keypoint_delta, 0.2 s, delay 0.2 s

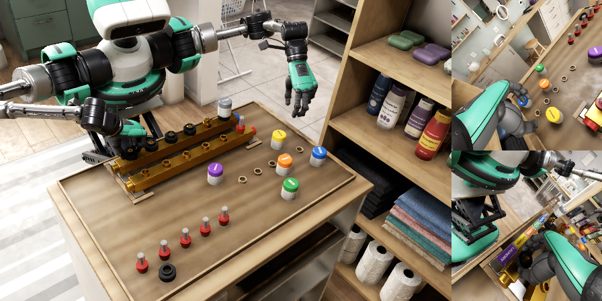R -227 767 849, 0 100 -1, 58 0 82, 32, tips 15 24 124, 24 71 125, 6 72 125, -10 41 57, -22 41 52. L 246 684 991, -1 100 0, -30 0 95, 47, tips 15 -16 124, 24 -78 125, 6 -78 125, -10 -40 66, -21 -39 59. Base. Camera 1707, 4 66 75, 100 -6 0

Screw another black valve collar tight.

R501500501491501539506501463t502514497i500494499m500492498r500500500l500500499 L500500500499501504502501495t500500500i500500500m500499500r500500500l500500500
